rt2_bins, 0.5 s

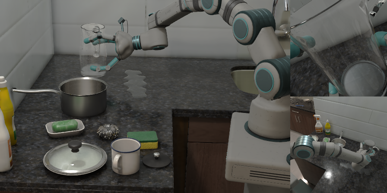R 758 -438 133, 97 10 -21, -11 -60 -79, 125, tips 0 -61 178, 68 40 179, -72 28 178. Camera 135 1433 763, 19 -90 -39, -98 -21 2

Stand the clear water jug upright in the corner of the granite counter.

0 129 127 118 128 128 128 103 128 128 128 128 128 128 127 127 127
